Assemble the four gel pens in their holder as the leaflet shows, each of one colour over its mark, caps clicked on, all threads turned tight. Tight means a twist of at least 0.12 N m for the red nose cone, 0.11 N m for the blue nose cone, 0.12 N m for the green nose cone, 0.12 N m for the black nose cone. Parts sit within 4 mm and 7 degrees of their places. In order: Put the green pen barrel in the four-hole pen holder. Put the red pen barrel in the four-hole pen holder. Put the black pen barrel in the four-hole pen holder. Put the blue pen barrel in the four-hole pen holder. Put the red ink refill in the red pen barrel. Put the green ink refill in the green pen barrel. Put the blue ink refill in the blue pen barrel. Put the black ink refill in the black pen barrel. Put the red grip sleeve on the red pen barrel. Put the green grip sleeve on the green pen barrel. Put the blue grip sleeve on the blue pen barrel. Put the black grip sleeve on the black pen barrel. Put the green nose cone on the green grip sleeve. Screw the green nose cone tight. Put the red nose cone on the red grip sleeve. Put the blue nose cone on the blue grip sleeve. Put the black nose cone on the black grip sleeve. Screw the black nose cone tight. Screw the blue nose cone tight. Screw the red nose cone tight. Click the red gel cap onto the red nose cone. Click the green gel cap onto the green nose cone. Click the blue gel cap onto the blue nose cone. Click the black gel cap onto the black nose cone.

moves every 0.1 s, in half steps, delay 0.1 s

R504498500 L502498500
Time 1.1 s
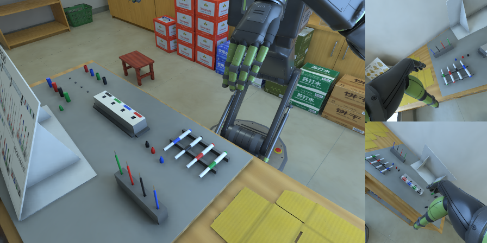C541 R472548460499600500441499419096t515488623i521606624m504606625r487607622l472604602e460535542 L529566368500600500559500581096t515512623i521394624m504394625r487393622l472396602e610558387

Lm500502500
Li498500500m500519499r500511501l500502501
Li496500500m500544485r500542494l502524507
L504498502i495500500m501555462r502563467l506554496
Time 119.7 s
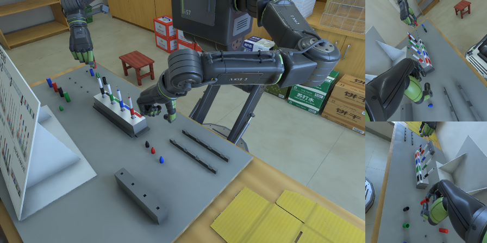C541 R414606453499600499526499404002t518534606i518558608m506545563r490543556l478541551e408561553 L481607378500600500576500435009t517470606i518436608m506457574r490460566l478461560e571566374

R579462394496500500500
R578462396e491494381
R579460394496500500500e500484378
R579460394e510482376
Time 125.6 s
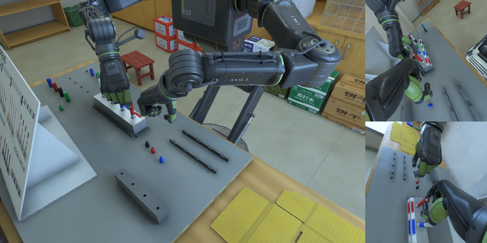C541 R455608394508600497526495404002t518534607i518558608m506545563r490543556l478541551e416567489 L481607378500600500576501435009t517470606i518436608m506457574r490460566l478461560e571566374

Rt499494500i499507499m500499503r500499502l500499502
Rm500499506r500497503l501497503
Rt499499500r500498506l500498505
Rm500500506r500499504
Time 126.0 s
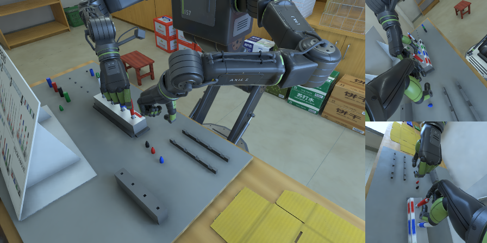C541 R455608394508600497526495404011t518528607i518564607m506544566r490541558l478540553e416567489 L481607378500600500576501435009t517470606i518436608m506457574r490460566l478461560e571566374

Rm500500506l500500502
Rr500500502l501500502
R502486504r500500502
R502464504i500499500m500500501r500500502l501500502
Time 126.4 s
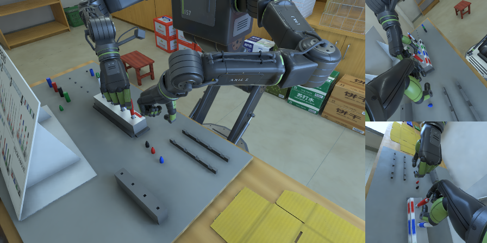C541 R455608394508600497526495404011t517529607i517566607m506544573r490540562l478539557e416567489 L481607378500600500576501435009t517470606i518436608m506457574r490460566l478461560e571566374

R498442506t500499500i500501500r500500502l500500502
R493430511r500500502
R481440535500500502500r500500502
R459464567t500499500e467480558
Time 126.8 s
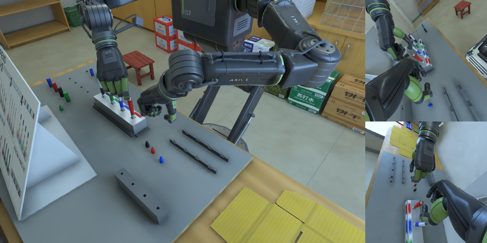C541 R454598395508600497526494404012t517528607i517566608m506544574r490540565l478539559e415562489 L481607378500600501576501435009t517470606i518436608m506457574r490460566l478461560e571566374

R440484596502500502500e457488593
R431494611502500502500
R429502615502500504500
R429508613
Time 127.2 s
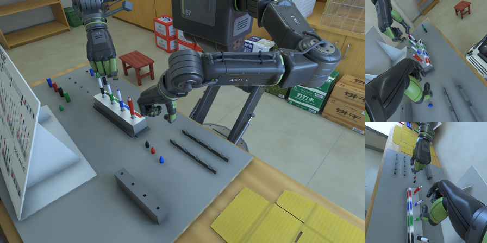C541 R443593413506600497526495404013t517527607i517567608m506544574r490540566l478539559e407560507 L481607378500600501576501435009t517470606i518436608m506457574r490460566l478461560e571566374

R431516609504498502500
R433528609504498502500
R433538607502500504500e507502617
R434548605502500504500
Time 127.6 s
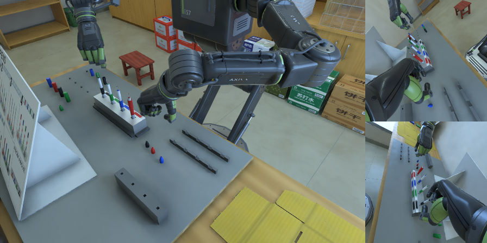C541 R428596436503600498527497404013t517527607i517567608m506544574r490540566l478539559e404562532 L481607378500600500576501435009t517470606i518436608m506457574r490460566l478461560e571566374

R436554603
R438556601502500502500
R442556594502500504500
R452554578502500504500
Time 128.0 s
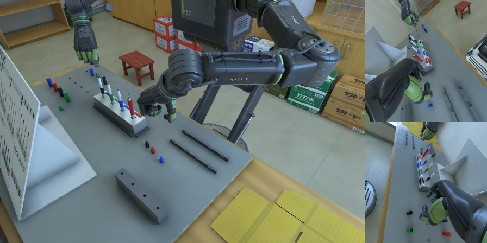C541 R416606456501600499527498404013t517527607i517567608m506544574r490540566l478539559e409562556 L481607378500600500576501435009t517470606i518436608m506457574r490460566l478461560e571566374

R466548555
R484542527
R495528510
R502512502
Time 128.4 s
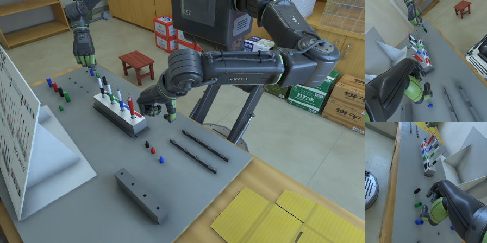C541 R406619471499600499527500404013t517527607i517567608m506544574r490540566l478539559e413562566 L481607378500600500576500435009t517470606i518436608m506457574r490460566l478461560e571566374

hold
hold
hold
hold
hold
